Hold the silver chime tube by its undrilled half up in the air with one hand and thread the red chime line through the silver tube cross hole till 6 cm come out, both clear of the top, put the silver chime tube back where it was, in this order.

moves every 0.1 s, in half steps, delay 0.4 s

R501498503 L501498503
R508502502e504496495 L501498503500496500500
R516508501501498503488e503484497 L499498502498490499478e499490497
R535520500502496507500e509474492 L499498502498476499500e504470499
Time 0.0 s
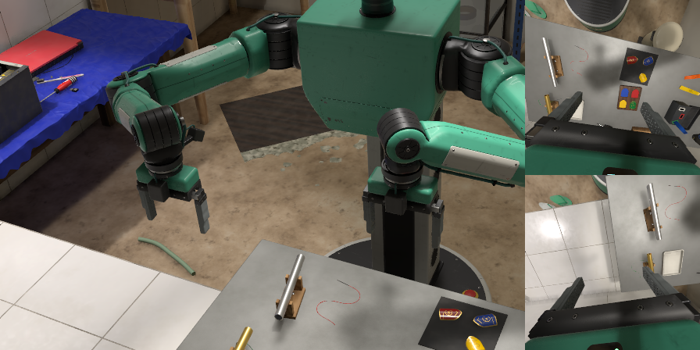C536 R428741550500600500588500453110e402715635 L531740523500600500588500453110e615722535

R557530499503496511488e516468482 L501498503497464497479e511458505
R576544498504494514500e528470471 L504498501497452497500e511450504
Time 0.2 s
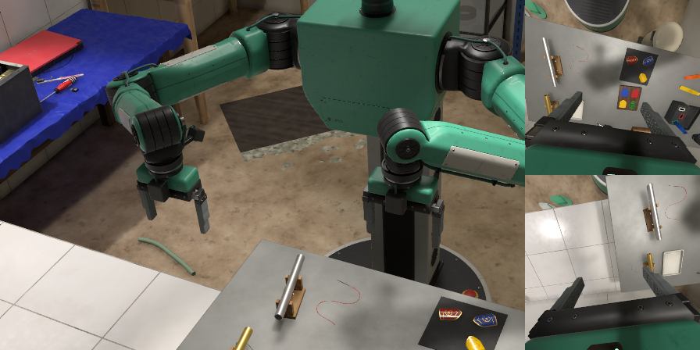C536 R428741550500600500588500453110e402715635 L531740523500600500589500454110e616722535

R589550496504492514487e538470459 L502496501494446498480e510438507
R595558498506492514500e548488448 L502498501494442498500e510432509
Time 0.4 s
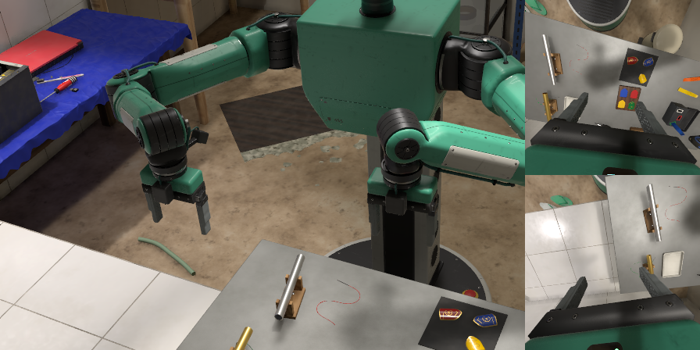C536 R430742550498600501589502454098e402714635 L531740523500600500591500458088e616721535

R597560497507492517488 L501496503494440498479e501444509
R595558496507492517500 L501496503494444498500
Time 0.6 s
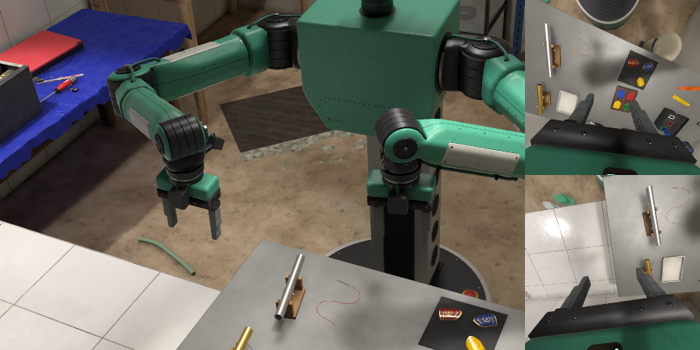C536 R437746550494600502589507455086e403710633 L531740523502600499596498472068e617716535

R597560497505492516488 L502498501494448498500
R591558497506492514500 L500498500496460501500
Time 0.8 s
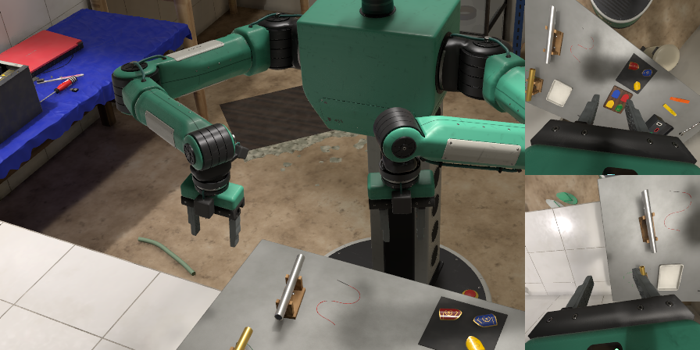C536 R447753549488599504590513458073e407707630 L531740523503600497600497493048e619710536

R584560499507494513497e571518445 L499498502496474501500
R563558500505496512500e559510459 L501498504498486499500
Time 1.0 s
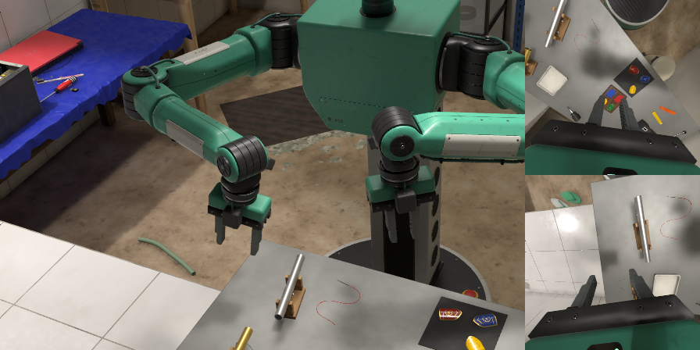C536 R459761548480598507590521462061e416708620 L532740523505600496598496520027e619702538

R541554502504496508500
R518542503501496504500
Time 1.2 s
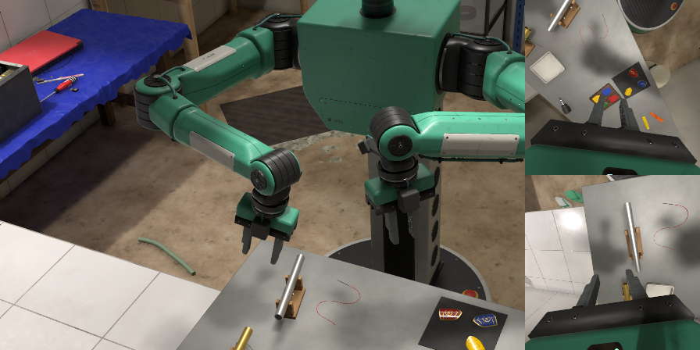C536 R467766547475597508590526465049e419709616 L532740522506600495594496533027e619702538

R503530505
R496516505500500500500
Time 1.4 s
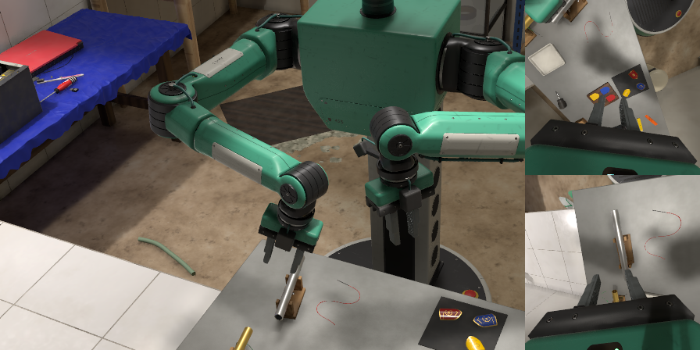C536 R477774547469595511589532468046e430711608 L532740522506600494591497541027e619702538

hold
hold
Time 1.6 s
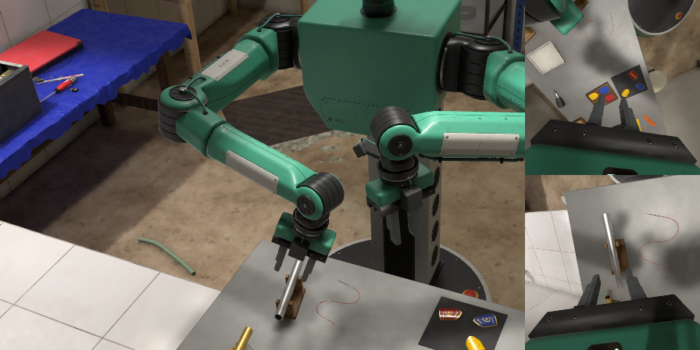C536 R479778547468594512589534469046e432712607 L532740523506600495591497541027e619702538

hold
hold
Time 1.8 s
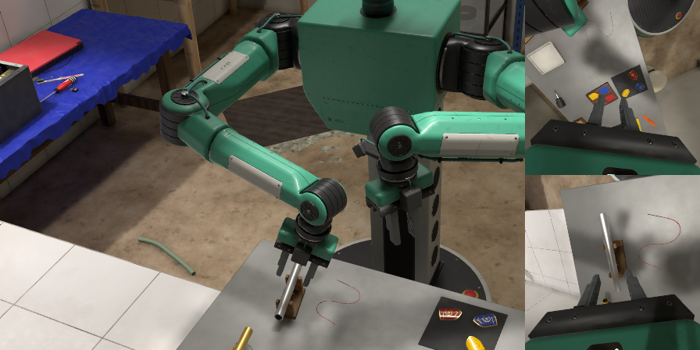C536 R479781547467594511589535469046e432714607 L532740523506600495591497541027e619702538

hold
R496496505 L498496506
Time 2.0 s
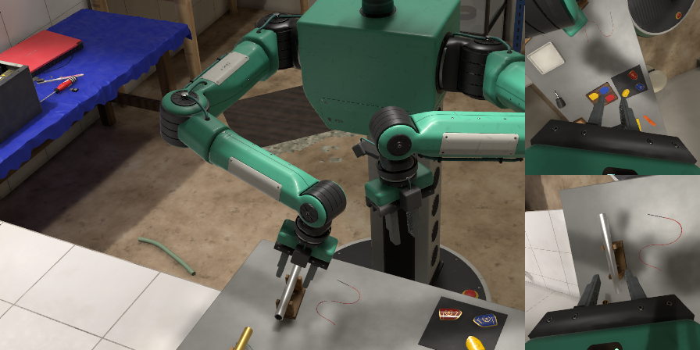C536 R479781547467594511589535469046e432714606 L532740523506600495591497541027e619702538

hold
L498496506
hold
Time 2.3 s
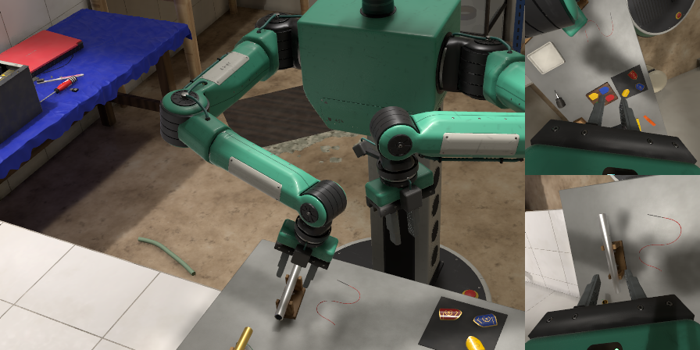C536 R479781547467594511589535469046e432714606 L532740522506600495591497541027e619702538

hold
R497508503
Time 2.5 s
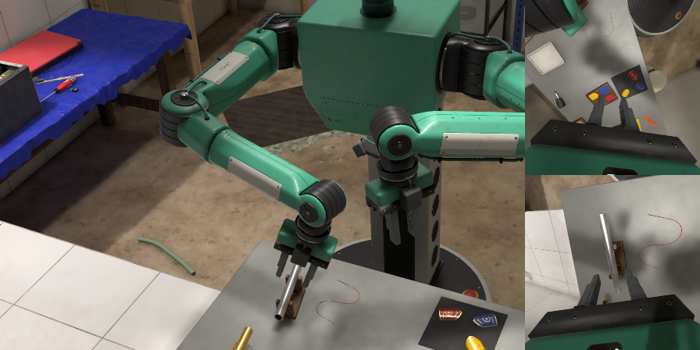C536 R479781547467594511589535469046e432714607 L532740523506600495591497541027e619702538

R494520505500498500500
R489536507
R485546508498498499490
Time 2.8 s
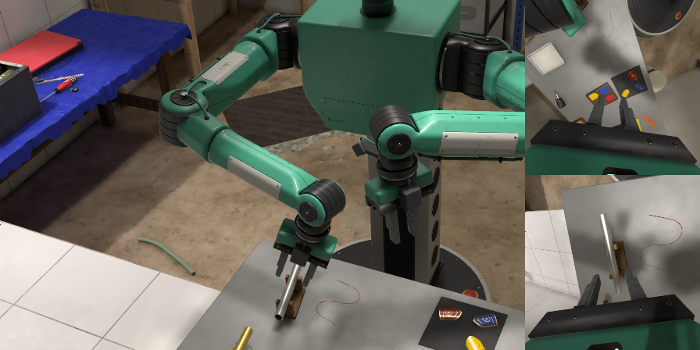C536 R479781547467594511589535469046e432714607 L532740523506600495591497541027e619702538

R483548507498498499500
R485542508
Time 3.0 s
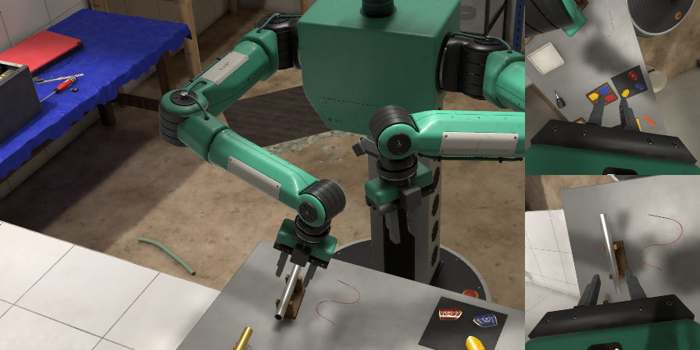C536 R479782547467594511589535469046e432715607 L532740523506600495591497541027e619702538

R490528505
R494516505
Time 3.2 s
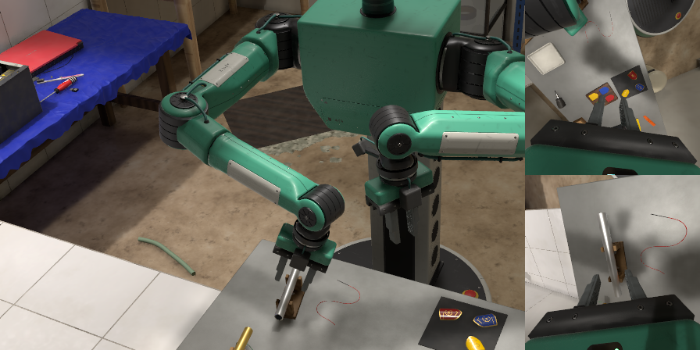C536 R477787548467594511589535470045e430718607 L532740523506600495591497541027e619702538

R497508503
R497502503500500500497
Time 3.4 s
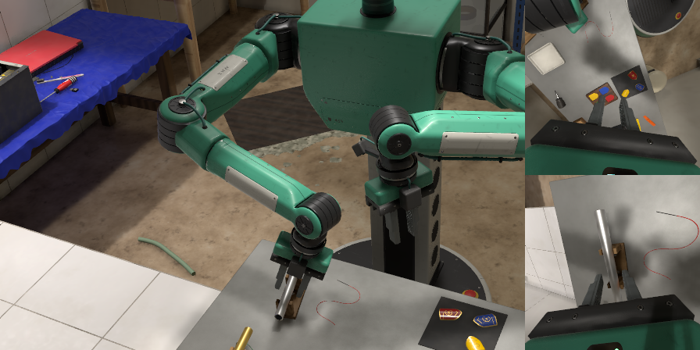C536 R476792549467594510589534471036e429720608 L532740523506600495591497541027e619702538

hold
R499496502500500500467
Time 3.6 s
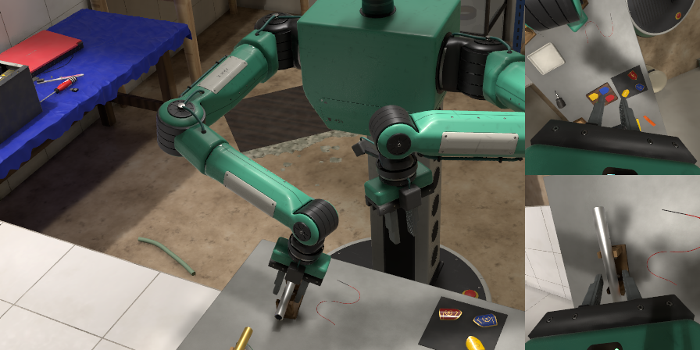C536 R475794549467594510589534471036e429721608 L532740523506600495591497541027e619702538

hold
R499498502
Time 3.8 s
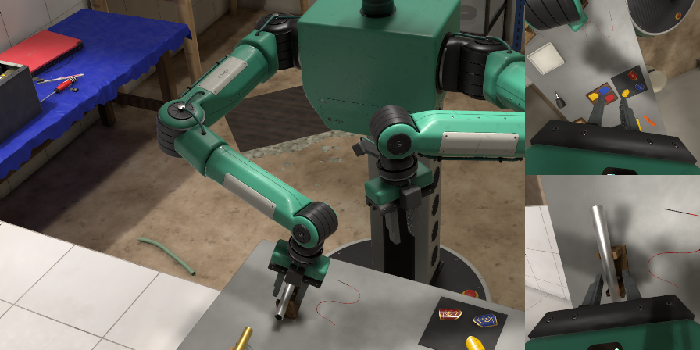C536 R475795549467594510589534471036e429722608 L532740523506600495591497541027e619702538

hold
hold
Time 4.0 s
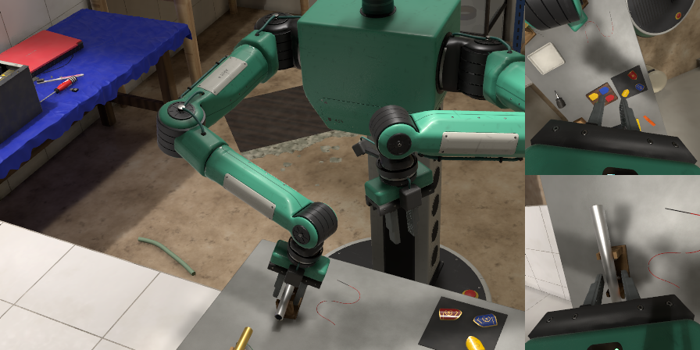C536 R474796549467594510589534471022e429722608 L532740523506600495591497541027e619702538

hold
R499492504
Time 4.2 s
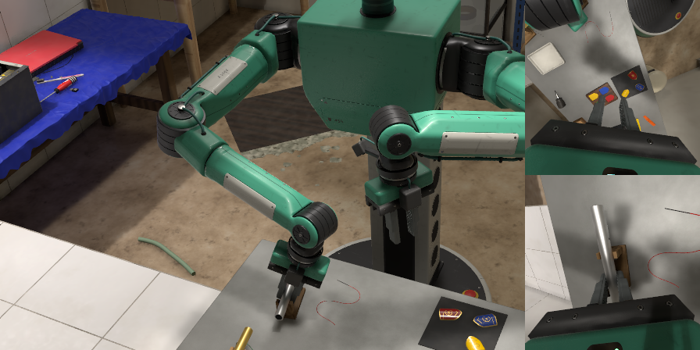C536 R474796549467594510589534471017e429722608 L532740523506600495591497541027e619702538

R499484504
R499468502
R499454504499502497500
R496442507498506493500
